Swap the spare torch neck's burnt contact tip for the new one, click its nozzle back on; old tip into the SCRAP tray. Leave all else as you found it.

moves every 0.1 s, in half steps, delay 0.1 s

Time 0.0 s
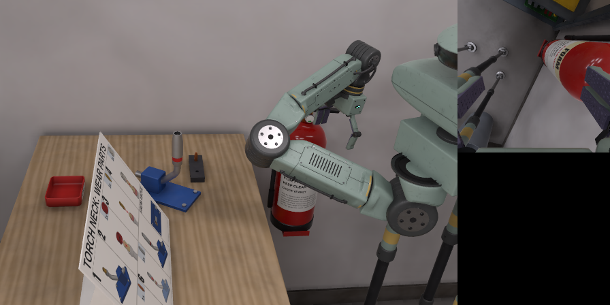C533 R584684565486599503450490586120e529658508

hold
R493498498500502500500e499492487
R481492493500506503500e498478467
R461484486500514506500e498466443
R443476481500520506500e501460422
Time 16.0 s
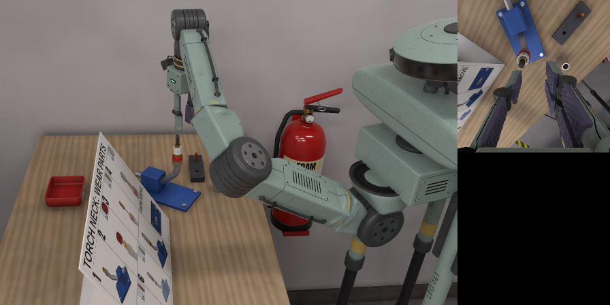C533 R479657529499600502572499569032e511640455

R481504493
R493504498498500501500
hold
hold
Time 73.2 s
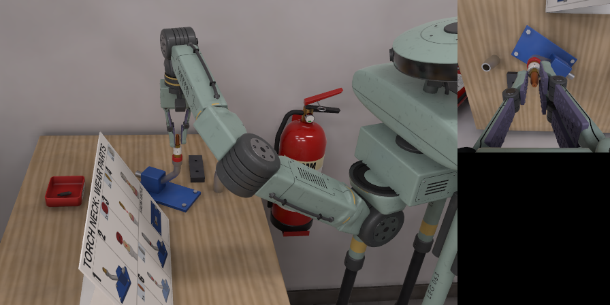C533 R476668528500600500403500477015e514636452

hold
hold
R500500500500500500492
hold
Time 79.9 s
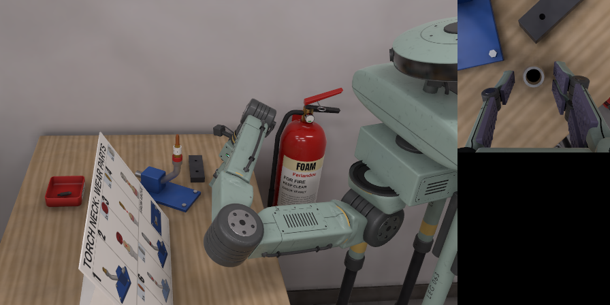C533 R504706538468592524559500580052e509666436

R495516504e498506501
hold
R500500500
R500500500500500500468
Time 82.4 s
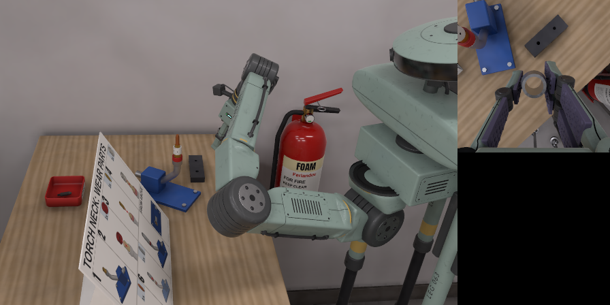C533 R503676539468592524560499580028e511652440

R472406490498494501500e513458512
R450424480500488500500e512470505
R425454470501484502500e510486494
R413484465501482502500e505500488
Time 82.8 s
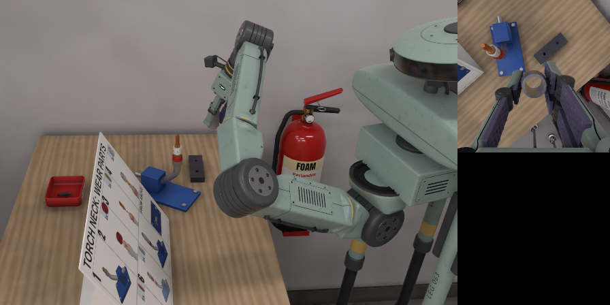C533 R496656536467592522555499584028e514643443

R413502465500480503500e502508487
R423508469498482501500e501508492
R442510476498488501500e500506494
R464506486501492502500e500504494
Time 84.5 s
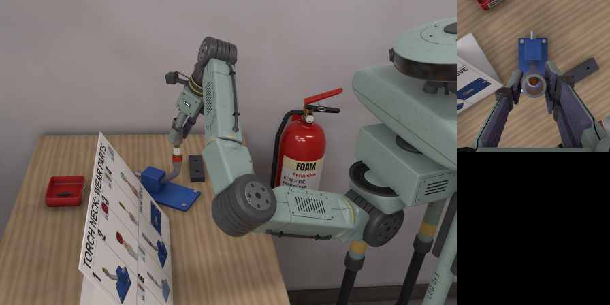C533 R476665528463591517542500591028e513650438

hold
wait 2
R500500500
R500502500
R500506500
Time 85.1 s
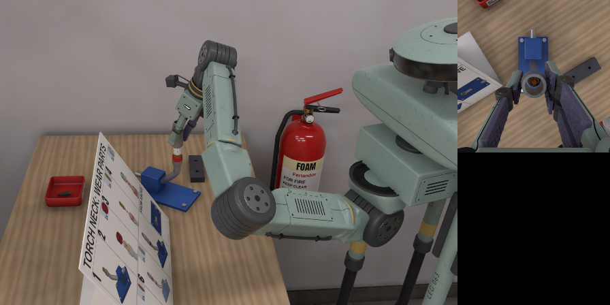C533 R476666528463591517542500591028e513651437

R500508500
R500510500e503498497
R501510502
R501512502
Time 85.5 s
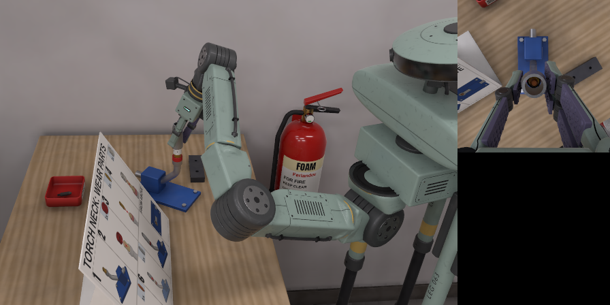C533 R476668528463591517542500591028e513651437

R500512500
R500510500
R501510502
R501510502
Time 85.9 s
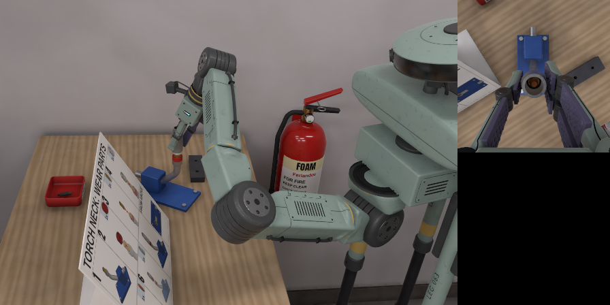C533 R476671528463591517542500591028e513652436

R500512500
R502512499
R502510499
R500510500
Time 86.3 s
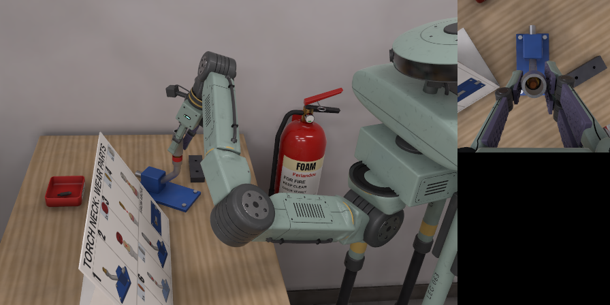C533 R476673528463591517542500591028e512654436

R500510500
R500510500
R500514500
R500514500499500498500
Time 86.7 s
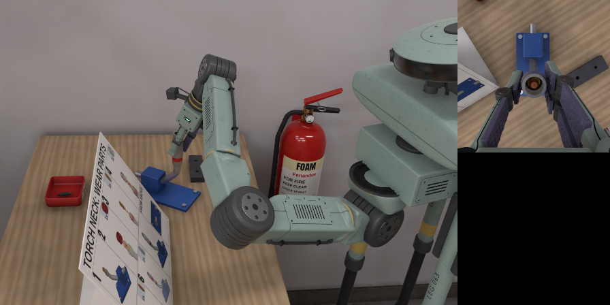C533 R476674528463591517542500591028e512655435

R500500500500500500500
R500500500499500498500
hold
hold
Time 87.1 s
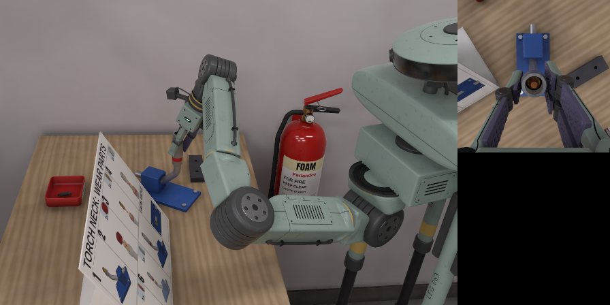C533 R476674528463591517542500591028e512655435

hold
hold
R501498502
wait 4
R501498502499500498532
hold
hold
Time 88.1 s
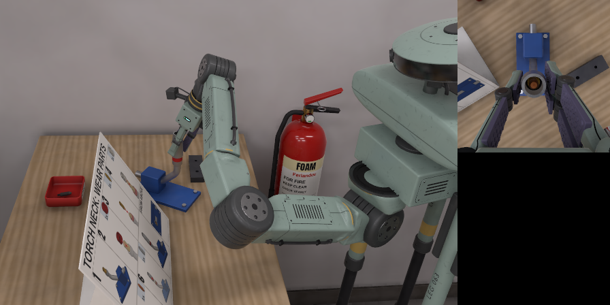C533 R476674528464592517542500591031e512655436

hold
hold
hold
hold
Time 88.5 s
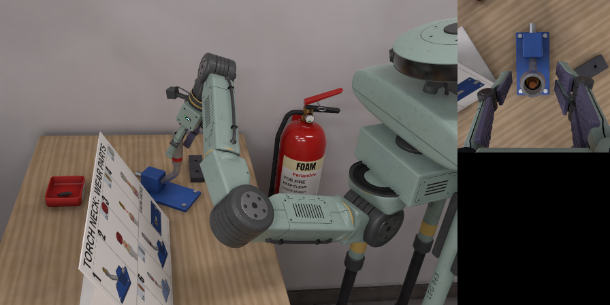C533 R476674528464592517542500591061e512654436

hold
R502492499500500500503
R507476496
R515454492500500500510
R522432489
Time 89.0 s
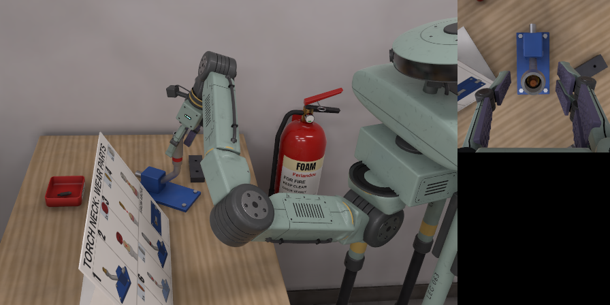C533 R476673528464592517542500591062e512653436

R526420488500500500510e517456504
R528414489e519450507
R523428490500500500507
R517446493
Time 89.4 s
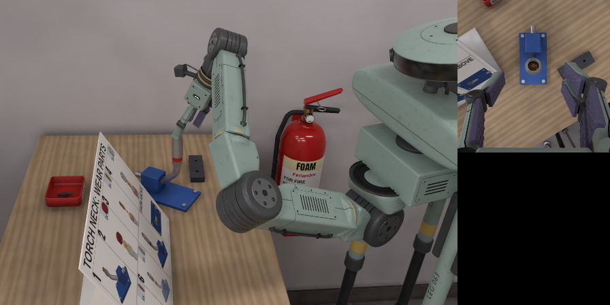C533 R482656525464592517542500591077e515645437

R509470495
hold
R500498500
hold
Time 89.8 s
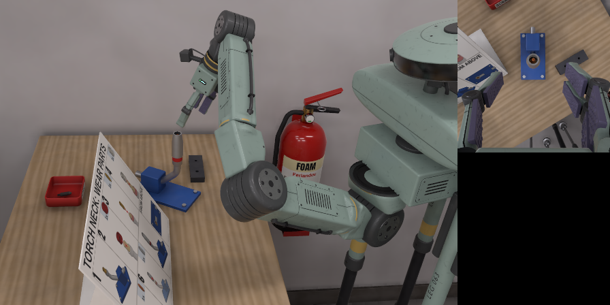C533 R484648524464592517542500591081e517641438

hold
hold
hold
hold
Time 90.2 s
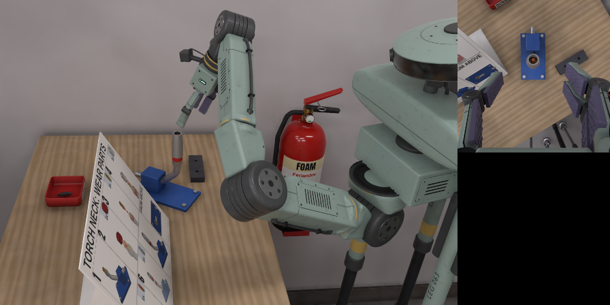C533 R484648524464592517542500591081e517641438

hold
hold
hold
hold
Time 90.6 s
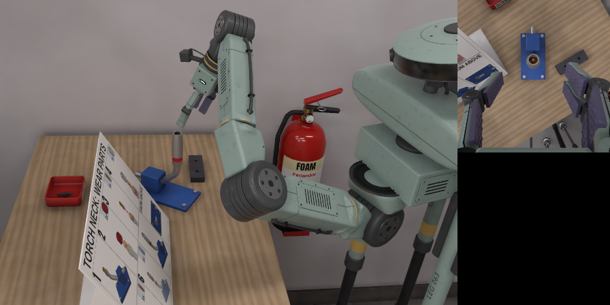C533 R484648524464592517542500591081e517641438

done
